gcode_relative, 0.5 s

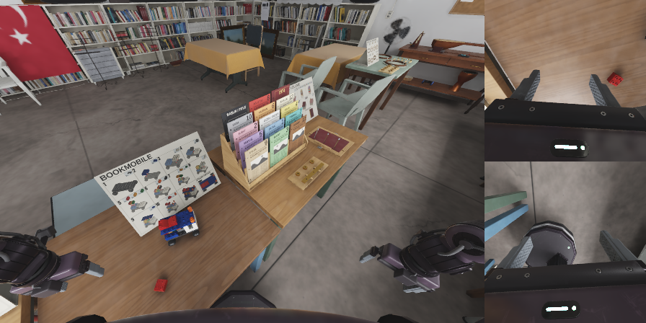R 236 -450 104, -1 0 -100, -63 -77 0, 110. L 213 459 152, 0 0 -100, 38 -93 0, 80. Base. Head 0 46. Camera 132 0 716, 70 0 -72, 0 -100 0

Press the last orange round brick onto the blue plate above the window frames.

M2
